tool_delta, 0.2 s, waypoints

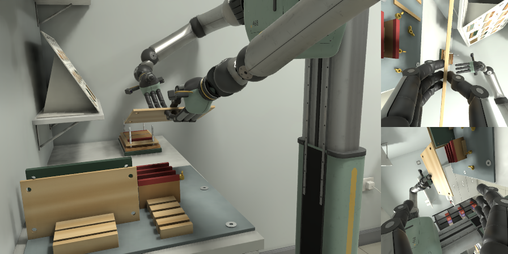R -128 130 1190, 30 28 -91, 15 93 33, 117, tips 0 -68 145, 23 66 147, 0 67 147, -23 66 147. L -46 140 903, -58 41 71, -14 -90 42, 0, tips 0 10 144, 23 -7 146, 0 -7 146, -23 -7 146. Base. Camera 1236, -1 21 98, 100 3 0

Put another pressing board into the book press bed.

R493486524515498484499t500499500i500500500r500500500 L478507534475497492500t500476486i500512495m500513494r500513494 B500500500
